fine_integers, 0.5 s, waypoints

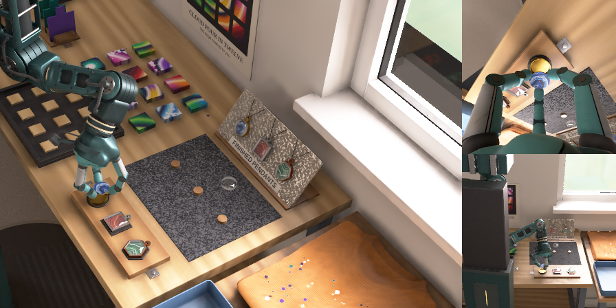R 151 -249 56, 2 -5 -100, 92 39 0, 32, tips 0 -23 152, 22 13 152, -22 12 152. Base. Camera -185 -1383 1300, 36 62 -69, 90 -44 7
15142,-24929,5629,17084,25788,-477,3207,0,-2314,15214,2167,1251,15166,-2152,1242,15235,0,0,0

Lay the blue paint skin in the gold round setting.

14568,-24549,5020,17404,26138,66,1730,0,-1799,15040,1517,880,14919,-1494,867,14919,-2,0,-2
